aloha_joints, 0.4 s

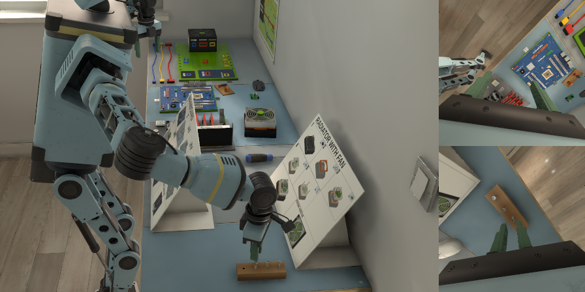R joints 70 82 -79 81 -90 66 -147, 377 -612 81, 1 1 -100, -57 -82 -2, 20. L joints 117 103 -97 141 -88 96 -28, 241 419 263, 0 1 -100, 91 41 1, 82. Torso joints 490. Base. Camera 13 -1534 1021, 23 82 -53, 97 -25 2
[2.044, 1.802, -1.687, 2.467, -1.536, 1.680, -0.482, 0.75, 1.219, 1.428, -1.381, 1.406, -1.572, 1.147, -2.566, 0.18, 0.490, 0.000, 0.000, 0.000]

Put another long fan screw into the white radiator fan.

[2.044, 1.802, -1.687, 2.468, -1.536, 1.681, -0.482, 0.75, 1.204, 1.411, -1.387, 1.373, -1.570, 1.129, -2.569, 0.18, 0.490, 0.000, 0.000, 0.000]
